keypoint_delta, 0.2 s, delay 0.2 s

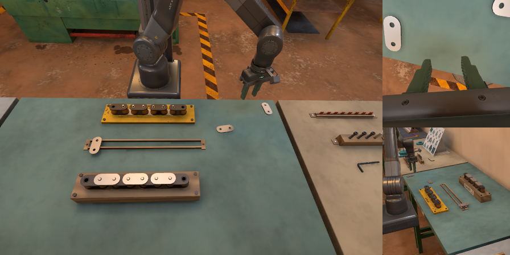R 262 531 573, -1 100 0, -92 -1 -40, 45. Base. Camera 626, 4 80 60, 100 -5 0

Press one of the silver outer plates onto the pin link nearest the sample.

R595508508507499488499500515 B500500500
